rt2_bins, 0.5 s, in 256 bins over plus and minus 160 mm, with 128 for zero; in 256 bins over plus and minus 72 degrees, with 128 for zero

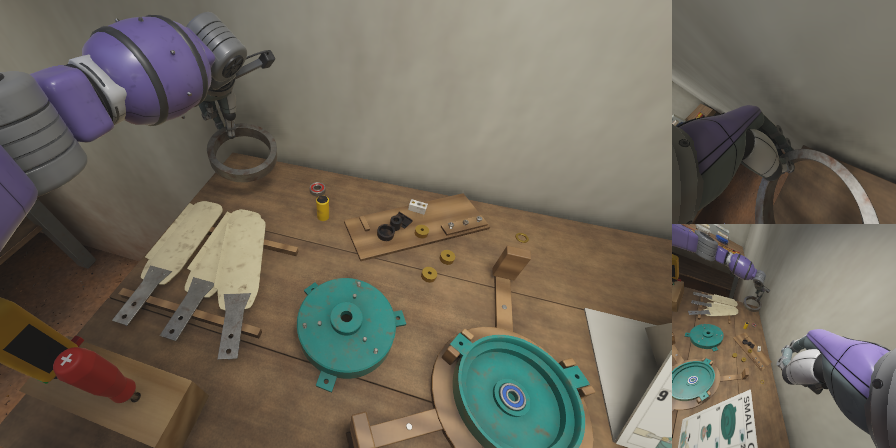R 461 -330 453, 0 1 -100, 61 79 1, 0, tips 33 78 94, 28 106 124, 6 40 64, -10 38 58. L 679 419 105, 0 0 -100, -58 -81 0, 5, tips 15 -34 124, 24 -54 125, 6 -55 125, -10 -43 56. Base. Head 17 49. Camera 169 23 488, 63 19 -75, 29 -96 0

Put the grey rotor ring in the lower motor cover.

0 128 128 128 128 128 128 255 128 128 128 128 128 128 128 128 128 128 128 128 128 128 128 128 129 128 255 128 128 128 128 128 128 128 128 128 128 128 128 103 106 128 128 128
